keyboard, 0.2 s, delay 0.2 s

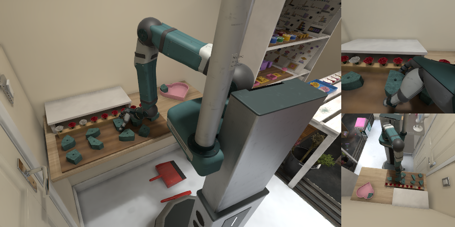R -241 688 778, -63 76 -19, -29 0 96, 56, tips 15 -1 124, 15 96 125, 6 43 74. Base. Camera 734, 3 61 79, 100 -6 0

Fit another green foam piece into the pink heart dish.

> x16 thumb 1 11 0 index 1 -12 0
